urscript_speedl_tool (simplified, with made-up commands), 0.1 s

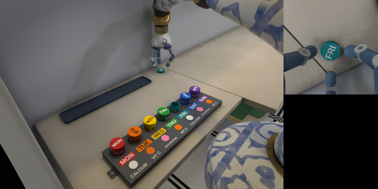R 76 351 784, 1 100 1, -93 0 36, 48, tips 0 -32 147, 27 16 147, -27 16 147. Base. Camera 395, -3 56 83, 100 5 0

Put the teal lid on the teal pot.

speedl(in_tool([-0.001, -0.001, 0.027, 0.00, 0.00, 0.00]), a=5)
rq_move(169)
set_thumb([0.000, 0.000, 0.000])
set_index([0.000, 0.000, 0.000])
set_middle([0.000, 0.000, 0.000])
set_base([0.000, 0.000, 0.00])
